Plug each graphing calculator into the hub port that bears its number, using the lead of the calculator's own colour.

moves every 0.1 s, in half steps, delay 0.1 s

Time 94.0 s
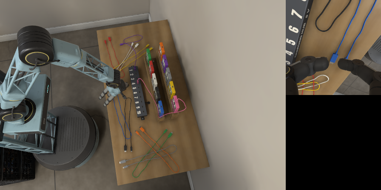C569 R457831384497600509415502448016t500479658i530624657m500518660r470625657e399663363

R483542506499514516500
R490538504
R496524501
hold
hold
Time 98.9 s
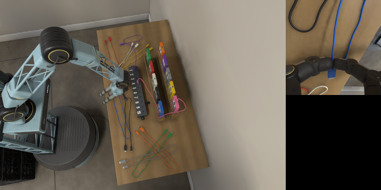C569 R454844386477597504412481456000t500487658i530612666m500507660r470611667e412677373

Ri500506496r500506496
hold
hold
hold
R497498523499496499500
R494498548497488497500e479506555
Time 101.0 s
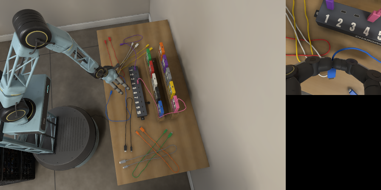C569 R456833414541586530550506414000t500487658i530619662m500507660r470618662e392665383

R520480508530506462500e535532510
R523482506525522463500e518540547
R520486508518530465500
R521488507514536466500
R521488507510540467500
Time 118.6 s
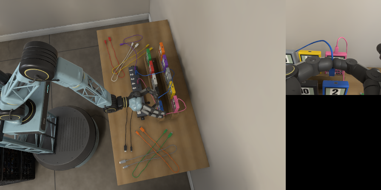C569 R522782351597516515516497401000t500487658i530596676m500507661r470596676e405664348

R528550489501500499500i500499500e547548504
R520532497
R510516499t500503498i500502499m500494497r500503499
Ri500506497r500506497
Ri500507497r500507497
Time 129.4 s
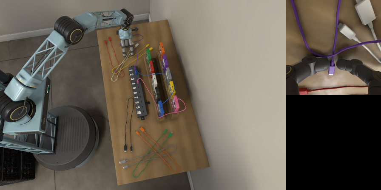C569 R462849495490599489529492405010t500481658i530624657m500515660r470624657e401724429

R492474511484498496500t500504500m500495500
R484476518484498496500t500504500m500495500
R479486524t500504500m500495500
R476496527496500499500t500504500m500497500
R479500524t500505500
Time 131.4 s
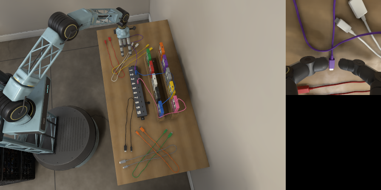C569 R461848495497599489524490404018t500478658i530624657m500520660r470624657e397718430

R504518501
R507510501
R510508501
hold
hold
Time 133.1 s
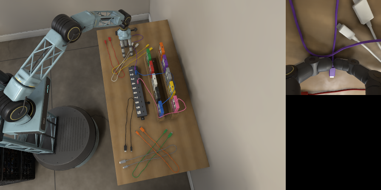C569 R462850496495600492526493404000t500486657i530624657m500509660r470624657e400720429

R500502497t500501500i500499501m500496498r500499501
R500496497t500502499i500494505m500494497r500495505
R499490499496500499500i500493506r500493506
R497482500492500497500t500503498i500492506r500492506
R496476504489498497500t500504498i500492506m500494496r500493505
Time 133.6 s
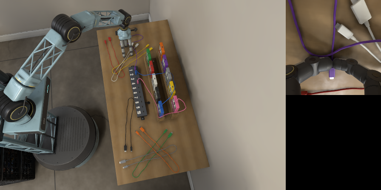C569 R462849495495599490526492404000t500486658i530620661m500507660r470621661e399720429

R490474516486498497500t500503498i500492506m500495497r500492506
R482478524486500497500t500502499i500492505m500496498r500492505
R475488531492500497500t500503499i500492505r500492505
R477494528496500499500i500494504r500494504
R487498516t500502499r500496502
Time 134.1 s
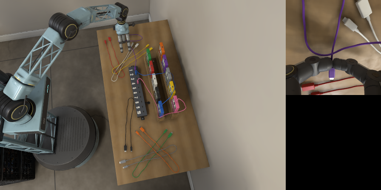C569 R459844500498598480526481405000t500486658i530608669m500507660r470608669e394724435

Ri500498501r500498501
hold
hold
hold
R499474499
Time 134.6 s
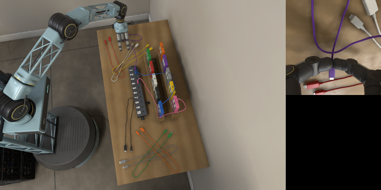C569 R457844502498598479526481405000t500487658i530604672m500507660r470604671e393725436

R497442497
R496406493
R496388490
R500376489
R501376487t500503499i500499501m500495497r500498501
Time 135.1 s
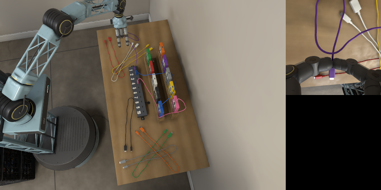C569 R456823500498598480526481405000t500487658i530604672m500507660r470604671e389709431

R504376484500498500500t500504498i500496502m500494496r500495502
R507378482501498499500i500494503m500493496r500494503
R510378479504496496500t500505497m500492495r500494503
R513380476507494493500i500495502m500491495
R516380473510490490500i500496502m500492496r500497502
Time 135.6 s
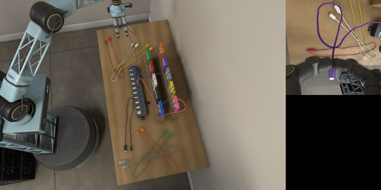C569 R457793496500598482527483405000t500487658i530599674m500507660r470598674e385693424

R517380469511488489500t500503498m500495497
R520384466514486486500t500503499i500503499m500496498r500502499e473416431
R523388460516484484500i500506497r500505497
R528392449516480482500i500506497m500495497r500506497
R533398442516478479500t500504498i500503498m500494497r500503498
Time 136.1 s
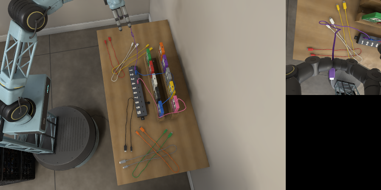C569 R463761488514599495537490408000t500487658i530599675m500507661r470598675e377670407

R537406435517478477500i500498501m500493496r500499501
R544416428517478477500t500505497i500496502m500492495r500496502
R549428419517480475500i500495502r500495502
R551438412518480473500t500506497i500496502m500491495r500496502
R554446409518484473500
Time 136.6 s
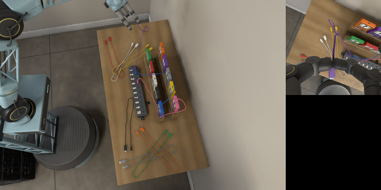C569 R474737470534593515554494416000t500487658i530598675m500507661r470598675e367651383

R559454407518488473500i500498501r500499501
R562464409518490470500m500490494r500499501
R564470414521494467500
R571476421524502467500
R575484431527510467500
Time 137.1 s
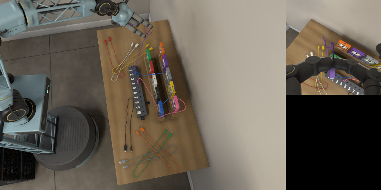C569 R490725445555576535561492422000t500487658i530595676m500507661r470595676e359642361

R581494442528518466500
R581504453527524465500
R581518467527526465500e535516527
R576530480525528463500e547524544
R566546479521530462500e554534565
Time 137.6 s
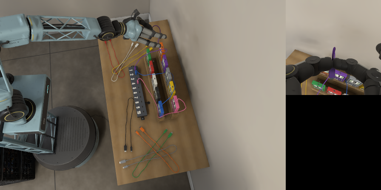C569 R514724430583542537543495410000t500487658i530595676m500507661r470595677e366644360

R554556486517528463500e555544583
R541570493514524463500e562556591
R531582497513520465500e575566586
R523594500510516467500e593574562
R516600501507514470500e607580537
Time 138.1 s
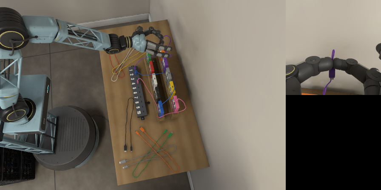C569 R526738426597511522523497403000t500487658i530595676m500507661r470595677e380654376

R513608499506510475500e610590528
R516614501506506480500e599596537
R521616504506504486500
R524606507
R523588503t500505497m500491495
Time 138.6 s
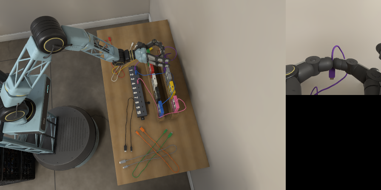C569 R531765425599490514513497401000t500487658i530595676m500507661r470595677e405677385

R518560501m500492495r500499500
R513540501t500504498m500493496
R507522501t500503498i500503499m500495497r500503498
Ri500506497r500506497
Ri500507497r500508496
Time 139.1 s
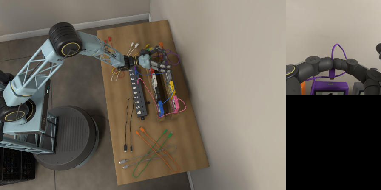C569 R536781425598489513513498401000t500487658i530596676m500507661r470596676e415690389

Ri500506497
R497502500i500504498r500505498
R493506501500500497500
R492512503500500494500
R497512503
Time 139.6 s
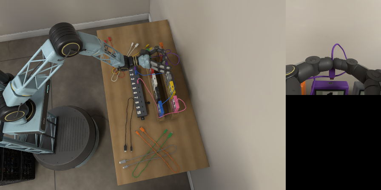C569 R535781426598488514513498401000t500487658i530603672m500507661r470604672e415690390

R504508501i500502499r500501499
R506506500
R508508500
R506506500
R501506499
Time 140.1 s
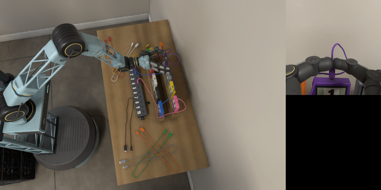C569 R536784426598487513513497401000t500487658i530605671m500507661r470605671e416694391

Ri500499500m500494497r500498501
Rt500504497i500496502m500493496r500496502
Rt500505497i500494503r500494503
Ri500494503m500492495r500493503
Rt500507496i500495502m500489494
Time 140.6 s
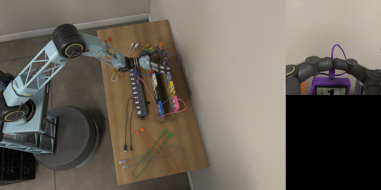C569 R536784426598487513513497401000t500487658i530602673m500507661r470602673e417694391

R499504499497500500500t500509495m500486492r500497502
R497506497494500500500i500498501m500486491r500498501
R499512496494500500500i500498501r500498501
R499518496496500499500m500486491r500498501
R500524497
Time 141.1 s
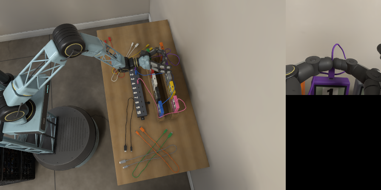C569 R536784426598487514513495401000t500487658i530596675m500507661r470596676e417694391

R500528497
R501530496e503516511
R500530497e503516511
R500532497
R500528497
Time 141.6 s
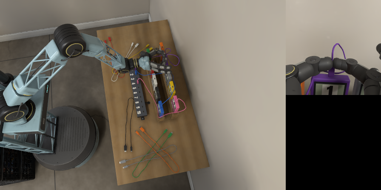C569 R536786426598485514513494401000t500487659i530595676m500507661r470595676e417696393

R500518497
R501508499
R501506499
R500506497
hold
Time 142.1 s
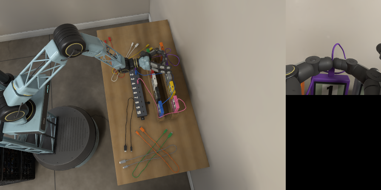C569 R536786426598486514513494401000t500487659i530595676m500507661r470595676e417695392

hold
R500502497t500507496m500489493
R500498497t500503499m500496498
Rt500499500m500501500
R499498499
R493498499t500499500m500501500
R483498497t500498500m500501500
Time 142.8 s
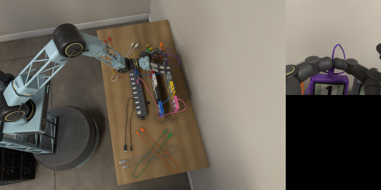C569 R536786425598486514513494401000t500486659i530595676m500508661r470595676e416695392

R467496496t500496500i500502499m500504500r500502499
R455494494t500494499i500514493m500508499r500515492
R448496496t500492499i500517491m500510499r500520489
R445498501494500503500t500495499i500516490m500507499r500519488
R449506514470498510500t500499500i500516489r500515489
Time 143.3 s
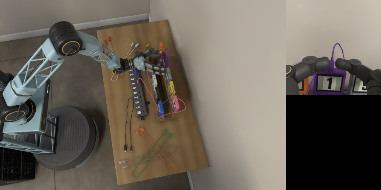C569 R526785424598487514513493401011t500480658i530607670m500515660r470607670e413691392

R458516523443496520500i500513490r500510492e443452520
R473520530429494525500t500501500r500507494e436448521
R484518535424492525500e435452520
R489514537425490527500i500504496r500502498e435456520
R490508538428488527500e434460521
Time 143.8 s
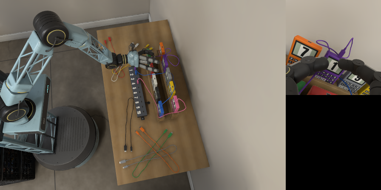C569 R517789431597512519522450417016t500479658i530621660m500519660r470623658e400679397

R490498538432484525500e435466523
R492496537438482525500i500503497
R492494537442480524500
R492492537448478521500
R493490535452476523500i500503497
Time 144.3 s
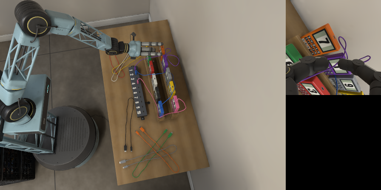C569 R514790442588545516548420464016t500479658i530620661m500519660r470624657e383672404

R493486538452470523500
R490482547452462523500i500503497
R489484548449454523500i500503497
R490486549446444525500i500503497
R490490549446434528500i500506494e533508490
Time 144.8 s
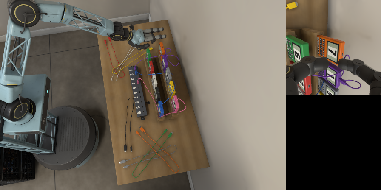C569 R512787454571569516566428520016t500479658i530618663m500519660r470624657e370675417

R493498547449426528500e558508473
R493506547453420527500e575516467
R496516544458416525500e586530467
R496524541462414527500e592548476
R496538538466412528500e598568484
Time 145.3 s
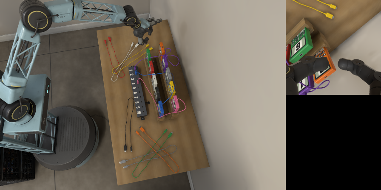C569 R508787467539591516538469587016t500479658i530619662m500519660r470624657e384680413

R497548537472416528500e598586493
R499560530479424527500e591598500
R499566527483432525500e591608494
R500566520489446523500e583606487
R504564513493458518500e569602487
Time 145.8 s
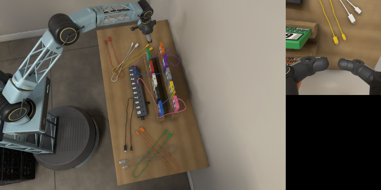C569 R506801476506600506469496595016t500479658i530619662m500519660r470624657e408703411

R503562511494464517500e557610494
R504570510496472513500e545612506
R507590507497480511500
R506600503499486507500
R506594500
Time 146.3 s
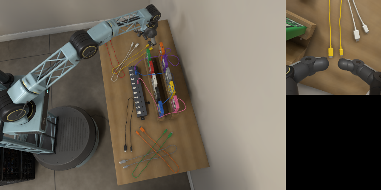C569 R507820479491600500441495581016t500479658i530619662m500519660r470624657e422734411

R504578499
R506556497
R506540497
R501518499
hold
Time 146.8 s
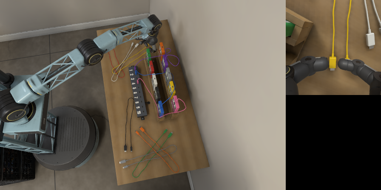C569 R509840479490599499439494579016t500479658i530619662m500519660r470624657e424750411

R500498500
hold
R500504500
R497520503500498500500
R497536506
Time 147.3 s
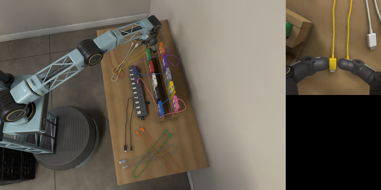C569 R509840479490599499439494579016t500479658i530619662m500519660r470624657e424750411

R499540504
R499534501
R499524499
R500520500
R500512500
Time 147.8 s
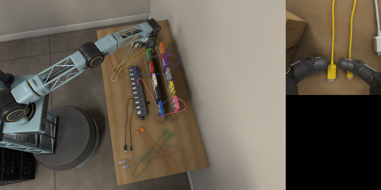C569 R508849479490599499439494579016t500479658i530619662m500519660r470624657e424758412

R500508500
hold
hold
Rt500499501
R497504500t500502501m500496500
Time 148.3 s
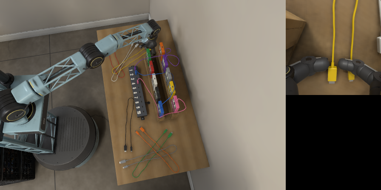C569 R508850479490600499439495579016t500480657i530619662m500519660r470624657e424759412

R496504499t500504501m500495500
Rm500495500
Rt500503501m500495500
Rt500503501m500495500
Rt500503501m500495500
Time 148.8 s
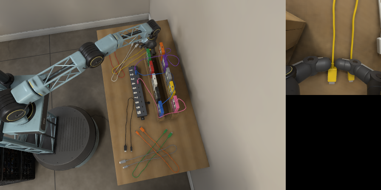C569 R508850479490600499439495579004t500484657i530619662m500512660r470624657e424758412

Rt500503501m500495500
Rt500503501
Rt500499500m500499499
Rt500502499i500504496m500495497r500498502
R497498500503500503500i500502499m500494497r500494505
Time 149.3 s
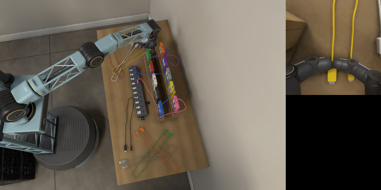C569 R508850479490600499439495579000t500486657i530619662m500508660r470624657e424757412

R497490500504500504500i500500499r500493506
R500482497506500506500i500499501r500492506
R503476497508500508500t500503499i500495504m500495498r500492506
R503474497513502510500t500504498i500492506m500494497r500492506
R501476499513502510500i500494504r500492505
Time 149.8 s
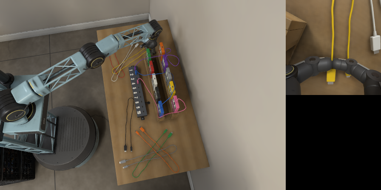C569 R508846479485599505439487578000t500486658i530616664m500506660r470614665e426756410

R499482499t500505498i500495504m500493496r500492505
R500494500503500503500t500506497i500493504m500492495r500492505
Ri500493504r500492505
Rr500492504
Ri500494503
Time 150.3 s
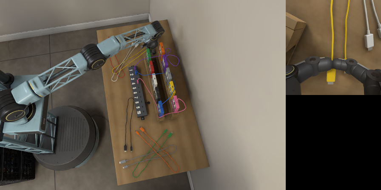C569 R508844479481598510440481578000t500487658i530605671m500506660r470602673e428755407

R497496500i500493503r500496502
R487478507i500493503r500497501
R475456514i500494503
R462444513
R455444508
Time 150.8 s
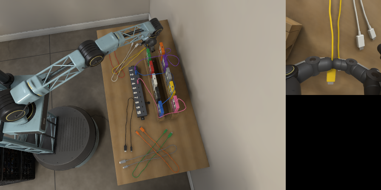C569 R504838481481598510440481578000t500487658i530596676m500506660r470595676e427747408

R452442506
R446446500500506500500
R442452490499514499500
R439454484497518500500
R436454479497522500500e453398490
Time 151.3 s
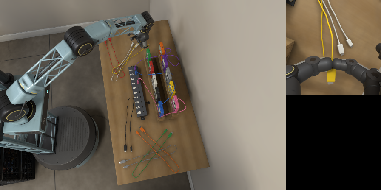C569 R490824481483598511446482582000t500487658i530595676m500506660r470595676e419717406

R435458469497528500500e446396486
R432458463497534500500
R434460453496542499500
R436464442496550499500
R441464429496558499500
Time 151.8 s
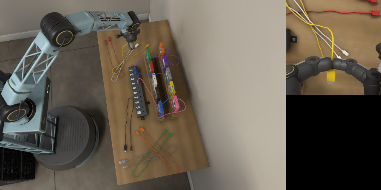C569 R472813472489598513475484596000t500487658i530595676m500506660r470595676e404688402

R448466417494566497500
R458472407494570497500e424424477
R466478401494572497500
R476482400493576499500
R484486400493578499500
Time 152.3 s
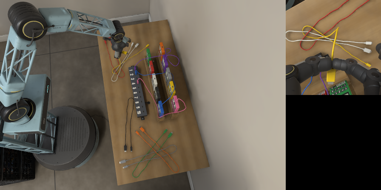C569 R460806448501599514538487592000t500487658i530595676m500506660r470595676e385666394

R493492402493580496500
R500498404494584494500
R506502409500586489500e453486513
R510508417508586480500e452486514
R514512426516586473500e458488511
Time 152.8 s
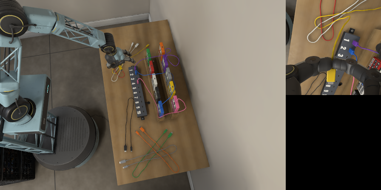C569 R460805422515599508591483537000t500487658i530595676m500506660r470595676e371657392

R520516432521586467500
R521520442524582465500
R521520451527578462500
R521518459528572460500
R518516465527562462500e531508489
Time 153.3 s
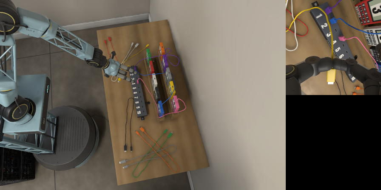C569 R465809405550587504579457458000t500487658i530595676m500506660r470595676e365655392

R516514473527554462500e541516496
R516516482530542462500e552522499
R517516483531534460500e561534507
R517516486533526459500
R517516489534518458500
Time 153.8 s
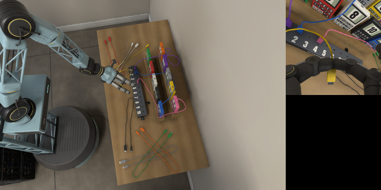C569 R470813397577564497535454419000t500487658i530595677m500506660r470595676e376659391

R517518492534508458500
R518518493535502459500
R518518499535496459500
R520518500537494460500
R523520503535494462500
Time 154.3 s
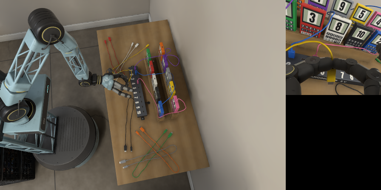C569 R476816395596527509515476404000t500487658i530595677m500506660r470595676e402683399

R528524503534496463500e576622534
R534528506535498465500
R541532507530498470500
R555538507516500482500
R559538508
